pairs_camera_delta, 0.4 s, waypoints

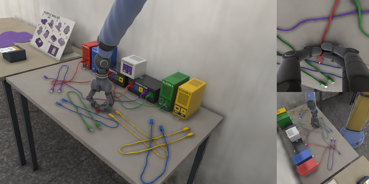R -195 84 1165, -11 87 49, 97 20 -14, 0, tips 0 -15 159, 15 5 160, -15 10 160. Base. Camera 673, 11 -86 -50

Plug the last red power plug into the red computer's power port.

position x=+2 y=-19 z=-11 grip=-1 thumb thumb_x=+0 thumb_y=+11 thumb_z=-5 index index_x=+0 index_y=-6 index_z=-4 middle middle_x=+0 middle_y=-9 middle_z=-4 | base forward=+0 left=+0 turn_left=+0.0
